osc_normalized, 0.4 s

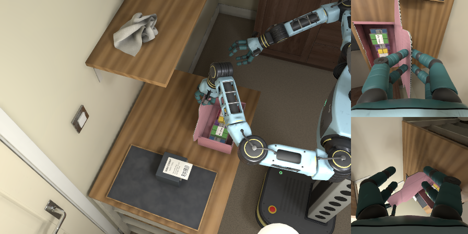R 536 -269 235, 76 35 -55, -56 -7 -82, 54, tips 19 -35 131, 19 35 131, -19 35 131, -19 -35 131. L 591 41 300, 31 0 -95, 95 -1 31, 1, tips 18 8 132, 19 -9 132, -19 -11 131, -19 9 132. Base. Camera 348 802 1517, 23 -45 -86, -94 -34 -7

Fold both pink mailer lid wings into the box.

[0.000, 0.000, 0.000, 0.000, 0.000, 0.000, 0.03, 0.000, 0.000, 0.000, 0.000, 0.000, 0.000, 0.000, 0.000, 0.000, 0.000, 0.000, 0.000, -0.071, 0.004, -0.016, 0.002, -0.196, 0.000, 1.00, 0.000, -0.038, -0.021, 0.000, 0.049, -0.027, 0.000, 0.046, -0.022, 0.000, -0.053, -0.027, 0.000, 0.000, 0.000]
